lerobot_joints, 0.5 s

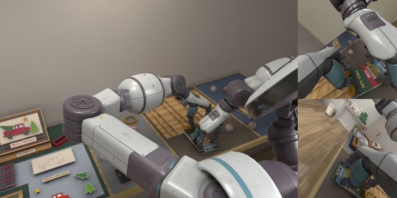R joints 147 51 -118 130 92 -34 -21, 582 -48 32, 24 1 -97, -3 100 1, 40, tips 21 27 153, 34 88 154, 10 88 154. L joints 135 32 -103 102 113 -46 -29, 691 -75 48, 0 -2 -100, -1 100 -2, 33, tips 21 -31 153, 34 -84 154, 9 -84 154. Torso joints 276. Base. Camera -238 490 819, 81 -29 -51, -37 -93 -5
{"right_j1.pos": 146.9, "right_j2.pos": 51.3, "right_j3.pos": -117.8, "right_j4.pos": 129.7, "right_j5.pos": 91.6, "right_j6.pos": -33.7, "right_j7.pos": -20.7, "right_grip.pos": 34, "right_thumb_x.pos": 21.3, "right_thumb_y.pos": 27.3, "right_thumb_z.pos": 153.1, "right_index_x.pos": 33.7, "right_index_y.pos": 88.5, "right_index_z.pos": 154.4, "right_middle_x.pos": 9.6, "right_middle_y.pos": 88.0, "right_middle_z.pos": 154.3, "left_j1.pos": 135.1, "left_j2.pos": 32.2, "left_j3.pos": -102.8, "left_j4.pos": 102.2, "left_j5.pos": 113.1, "left_j6.pos": -45.8, "left_j7.pos": -29.2, "left_grip.pos": 27, "left_thumb_x.pos": 21.2, "left_thumb_y.pos": -31.3, "left_thumb_z.pos": 152.8, "left_index_x.pos": 34.1, "left_index_y.pos": -84.4, "left_index_z.pos": 154.4, "left_middle_x.pos": 9.0, "left_middle_y.pos": -84.2, "left_middle_z.pos": 154.0, "t1.pos": 276.0, "forward.pos": 0.0, "left.pos": 0.0, "turn_left.pos": 0.0}

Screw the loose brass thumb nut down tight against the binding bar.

{"right_j1.pos": 146.3, "right_j2.pos": 51.1, "right_j3.pos": -118.2, "right_j4.pos": 129.3, "right_j5.pos": 91.1, "right_j6.pos": -33.5, "right_j7.pos": -20.9, "right_grip.pos": 34, "right_thumb_x.pos": 23.0, "right_thumb_y.pos": 28.2, "right_thumb_z.pos": 154.0, "right_index_x.pos": 33.9, "right_index_y.pos": 88.4, "right_index_z.pos": 154.7, "right_middle_x.pos": 9.6, "right_middle_y.pos": 87.9, "right_middle_z.pos": 154.3, "left_j1.pos": 134.9, "left_j2.pos": 32.2, "left_j3.pos": -102.7, "left_j4.pos": 101.9, "left_j5.pos": 113.3, "left_j6.pos": -46.0, "left_j7.pos": -29.5, "left_grip.pos": 19, "left_thumb_x.pos": 21.3, "left_thumb_y.pos": -39.2, "left_thumb_z.pos": 151.9, "left_index_x.pos": 33.2, "left_index_y.pos": -78.1, "left_index_z.pos": 153.5, "left_middle_x.pos": 9.0, "left_middle_y.pos": -78.5, "left_middle_z.pos": 153.1, "t1.pos": 275.7, "forward.pos": 0.0, "left.pos": 0.0, "turn_left.pos": 0.0}
